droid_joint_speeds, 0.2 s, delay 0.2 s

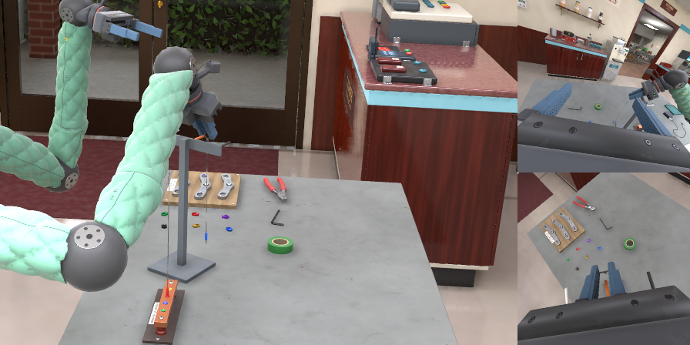R joints 82 8 -62 101 -108 84 22, 712 273 1107, 25 54 -80, 90 -43 0, 17. L joints 21 52 46 136 -100 88 16, 505 539 1265, 94 -28 -18, -27 -96 9, 110. Torso joints 560. Camera 1017 -1560 1684, -9 94 -34, 99 12 5

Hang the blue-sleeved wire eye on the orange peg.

[-0.02, 0.09, 0.02, 0.13, 0.03, 0.03, 0.04, 0.90, 0.00, 0.00, 0.00, 0.00, 0.00, 0.00, 0.00, 0.00, 0.000]
